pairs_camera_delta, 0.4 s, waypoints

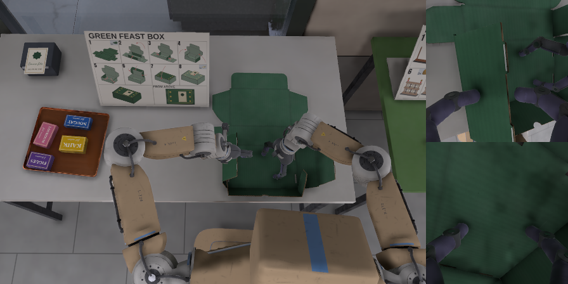R 207 81 1332, -26 44 86, 40 86 -32, 76, tips 0 -47 146, 0 46 147. L 75 46 1236, 34 15 93, 94 -3 -34, 40, tips 0 29 130, 0 -28 130. Base. Camera 1297, 1 -34 -94

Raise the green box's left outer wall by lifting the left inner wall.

R: position x=+0 y=+4 z=+9 rotation rx=+0.4 ry=+0.1 rz=+0.2 grip=-15 thumb thumb_x=+0 thumb_y=-1 thumb_z=+1 index index_x=+0 index_y=-6 index_z=+2 | L: position x=+28 y=+2 z=+2 rotation rx=-0.6 ry=+4.6 rz=-0.6 grip=-2 thumb thumb_x=+0 thumb_y=+0 thumb_z=+0 index index_x=+0 index_y=+1 index_z=+0 | base forward=+0 left=+0 turn_left=+0.0
